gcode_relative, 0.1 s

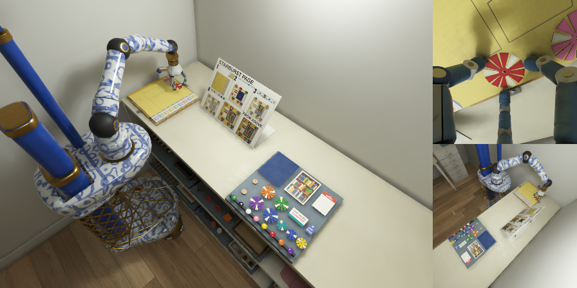R 587 240 33, 0 0 -100, 87 50 0, 59, tips 0 -38 146, 32 19 147, -33 19 146. Base. Camera -63 -812 983, 42 45 -79, 73 -68 0

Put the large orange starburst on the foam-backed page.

G91 G1 X0.0 Y0.0 Z0.0 A0.0 B0.0 C0.0 S62.4
